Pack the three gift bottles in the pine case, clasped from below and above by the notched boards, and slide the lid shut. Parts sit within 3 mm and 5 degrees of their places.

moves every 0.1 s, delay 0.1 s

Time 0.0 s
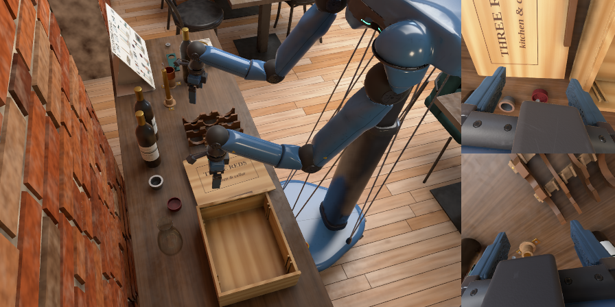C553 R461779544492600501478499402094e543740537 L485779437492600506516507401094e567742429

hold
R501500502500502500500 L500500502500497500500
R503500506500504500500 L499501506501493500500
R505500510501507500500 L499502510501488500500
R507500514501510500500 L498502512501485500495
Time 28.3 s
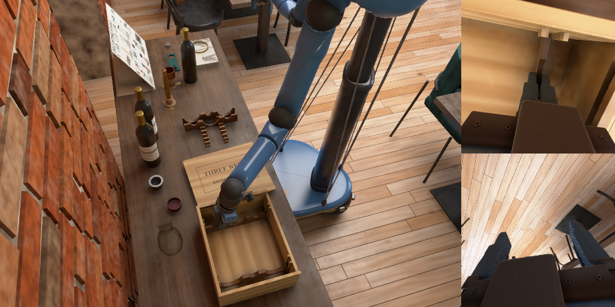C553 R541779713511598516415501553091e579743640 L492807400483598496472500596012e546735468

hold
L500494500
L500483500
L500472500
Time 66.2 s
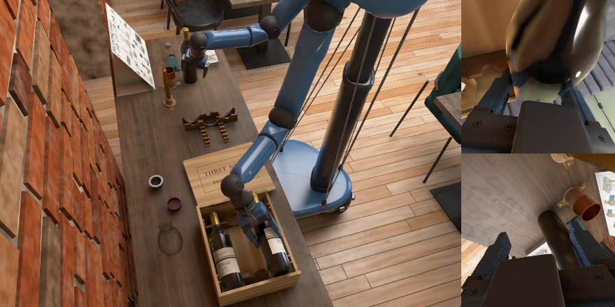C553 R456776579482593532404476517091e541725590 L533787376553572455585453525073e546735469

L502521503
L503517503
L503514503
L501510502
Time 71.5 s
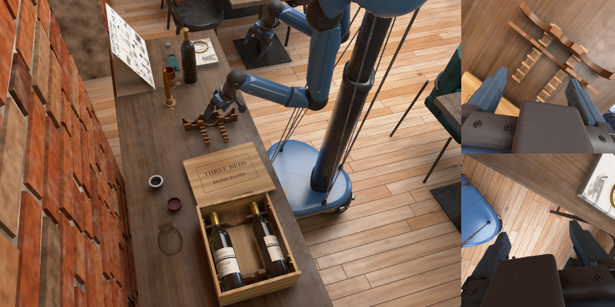C553 R525773618463593503424468557091e622746612 L481783523459590514569521570091e583748508

L490498555512496509500
L490497555512496510500
L491497555513496510500
L491497555513496510500
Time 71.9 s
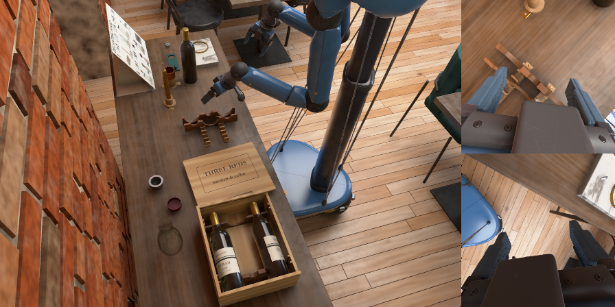C553 R525773618463593503424468557091e622746612 L476782547445580525561518577091e582748505

L491497555513496510500
L490496554513496510500
L490495554513496510500
L489494554513496510500
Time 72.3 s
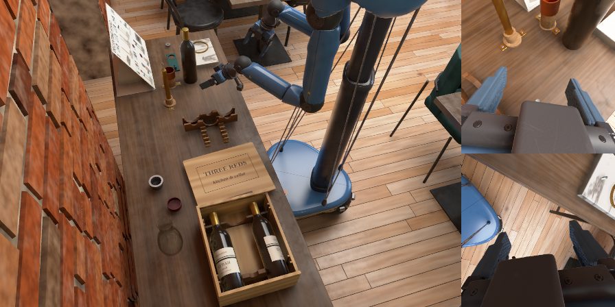C553 R525773618463593503424468557091e622746612 L472781571432565534554512584091e577749505

L489495552513497509500
L489496549512498508500
L489498543510499506500
L489501532507500504500
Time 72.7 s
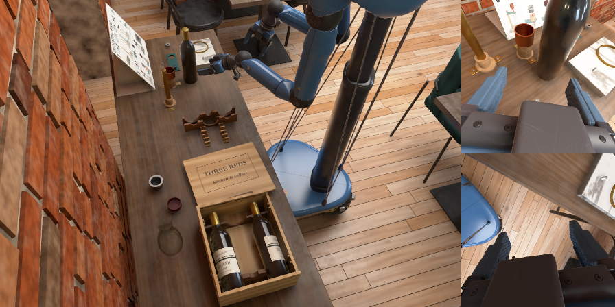C553 R525773618463593503424468557091e622746612 L467778593422548540548504588091e569749512

L490503520
L494502509501501501500
L498501502
hold
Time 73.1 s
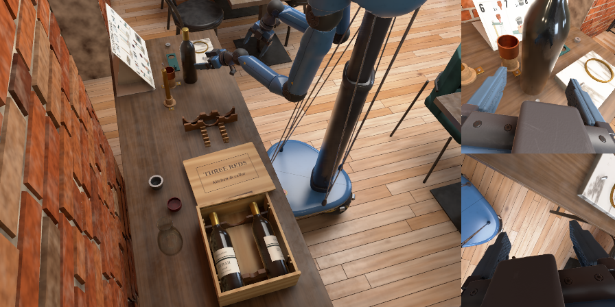C553 R525773618463593503424468557091e622746612 L463778603420542543548500588091e563748519

hold
L493504504
R500500500 L485509509
L478512513
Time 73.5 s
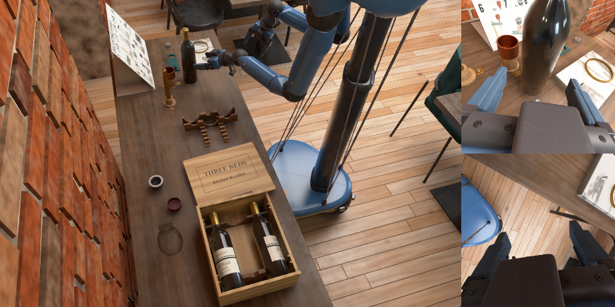C553 R525773618463593503424468557091e622746612 L462779603421542544548500588091e562748520

L474514515
L476513514
L481511511
L486508508
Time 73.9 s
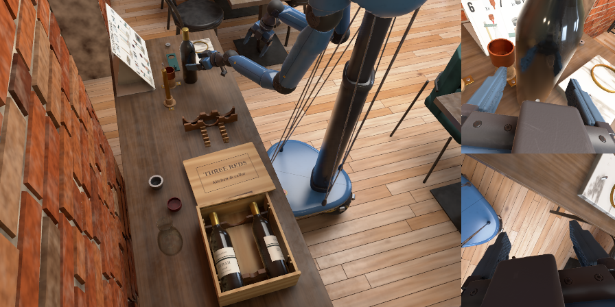C553 R525773618463593503424468557091e622746612 L451785609420542544548500588091e553744528

L490505506501499499500
L495503503
L499501501500500500500
L500500500
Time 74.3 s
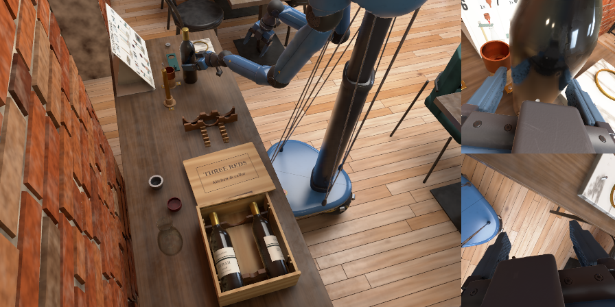C553 R525773618463593503424468557091e622746612 L446788612420542543547499588091e548742533

L500499500500500500460
L500499499500500500460
L501500499500500500460
L501500500500500500460
